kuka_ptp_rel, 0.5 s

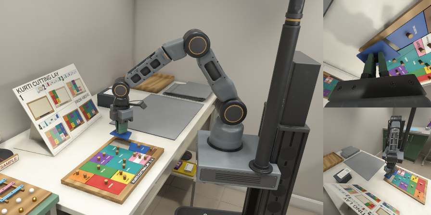R joints -8 26 104 0 50 -37, 508 64 77, 0 0 -100, -71 70 0, 10. Torso joints 424. Base. Camera 255 1140 651, 7 -92 -39, -99 -10 5

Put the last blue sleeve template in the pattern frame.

PTP_REL {A1 -2.38, A2 3.07, A3 0.41, A4 -0.45, A5 -3.32, A6 -1.70}
GRIP(0.0)
